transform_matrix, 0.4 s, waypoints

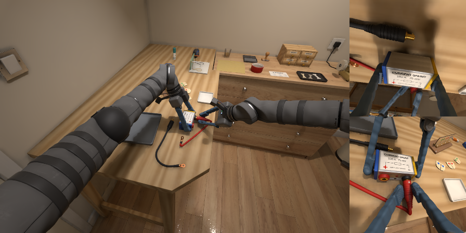R 681 -125 32, 52 55 -65, 84 -23 49, 19. L 674 -62 28, -11 -43 -90, 96 -26 1, 109. Camera 103 1 564, 74 1 -67, 2 -100 0
right matrix: -0.125 0.842 0.524 0.681 0.802 -0.225 0.553 -0.125 0.584 0.490 -0.648 0.032; gripper: 0.019
left matrix: 0.239 0.965 -0.109 0.674 0.866 -0.263 -0.425 -0.062 -0.439 0.007 -0.898 0.028; gripper: 0.109

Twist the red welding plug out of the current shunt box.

right matrix: -0.151 0.820 0.552 0.680 0.809 -0.218 0.545 -0.126 0.568 0.529 -0.631 0.032; gripper: 0.000
left matrix: 0.235 0.966 -0.105 0.674 0.869 -0.257 -0.423 -0.062 -0.435 0.008 -0.900 0.027; gripper: 0.093
